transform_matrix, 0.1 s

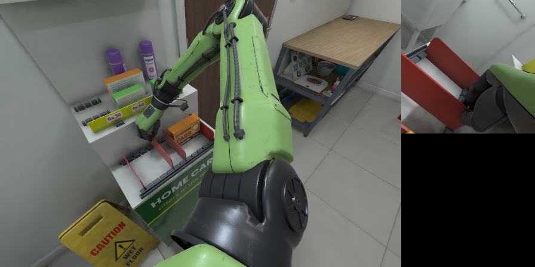R 461 -352 902, 16 2 -99, 31 95 7, 0, tips 15 39 124, 24 52 125, 6 51 124, -11 43 56. Base. Head -62 48. Camera 87 -70 1394, 32 -59 -74, -88 -47 0
matrix: -0.936 0.314 0.158 0.461 0.321 0.947 0.022 -0.352 -0.143 0.072 -0.987 0.902; gripper: 0.000; thumb: 0.015 0.039 0.124; index: 0.024 0.052 0.125; middle: 0.006 0.051 0.124; ring: -0.011 0.043 0.056
base: 0.000 0.000 0.000
head: -1.081 0.837

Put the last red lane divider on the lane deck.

matrix: -0.936 0.314 0.157 0.462 0.322 0.947 0.023 -0.353 -0.142 0.072 -0.987 0.884; thumb: 0.017 0.056 0.118; index: 0.022 0.044 0.122; middle: 0.005 0.043 0.120
head: -1.079 0.837
